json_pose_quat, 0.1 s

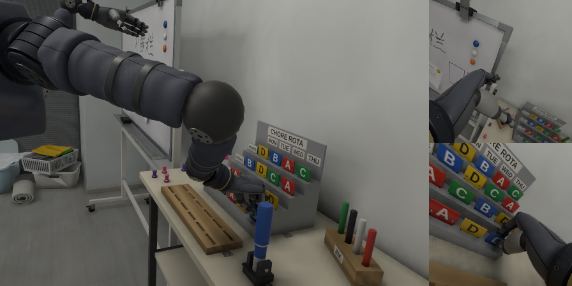R 485 -466 67, 31 -21 -93, 75 -54 37, 0, tips 15 40 124, 23 52 126, 6 54 125, -10 43 56, -22 42 51. L 580 111 539, 25 -83 -49, -97 -20 -15, 96, tips 15 12 123, 21 -106 124, 4 -106 125, -13 -107 122, -28 -104 102. Base. Camera -267 -816 468, 81 53 -26, 56 -82 7
{"right": {"position": [0.485, -0.466, 0.067], "rotation": [0.168, 0.873, 0.449, 0.090], "gripper": 0.000, "thumb": [0.015, 0.040, 0.124], "index": [0.023, 0.052, 0.126], "middle": [0.006, 0.054, 0.125], "ring": [-0.010, 0.043, 0.056], "little": [-0.022, 0.042, 0.051]}, "left": {"position": [0.580, 0.111, 0.539], "rotation": [0.265, 0.646, -0.573, 0.430], "gripper": 0.096, "thumb": [0.015, 0.012, 0.123], "index": [0.021, -0.106, 0.124], "middle": [0.004, -0.106, 0.125], "ring": [-0.013, -0.107, 0.122], "little": [-0.028, -0.104, 0.102]}, "base": [0.000, 0.000, 0.000]}

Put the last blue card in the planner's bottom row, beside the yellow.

{"right": {"position": [0.485, -0.466, 0.065], "thumb": [0.015, 0.046, 0.122], "index": [0.023, 0.049, 0.124], "middle": [0.006, 0.051, 0.123], "ring": [-0.010, 0.044, 0.055], "little": [-0.021, 0.041, 0.051]}}
